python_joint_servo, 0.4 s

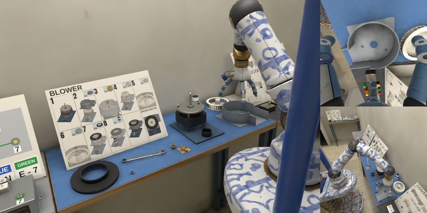R joints -13 38 -44 93 29 61 -14, 526 -150 921, -1 0 -100, 90 -44 -1, 142, tips 0 -93 140, 81 46 140, -80 47 140. Torso joints 493. Base. Camera -359 518 1351, 88 -28 -39, -33 -94 -7
arm.servo_j([-0.224, 0.666, -0.768, 1.625, 0.506, 1.073, -0.237])
arm.gripper.move(0.142)
arm.move_thumb(0.000, -0.093, 0.140)
arm.move_index(0.081, 0.046, 0.140)
arm.move_middle(-0.080, 0.047, 0.140)
torso.move(0.493)
base.move(0.000, 0.000, 0.000)

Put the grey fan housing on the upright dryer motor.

arm.servo_j([-0.219, 0.678, -0.756, 1.637, 0.515, 1.049, -0.245])
arm.move_middle(-0.081, 0.047, 0.140)
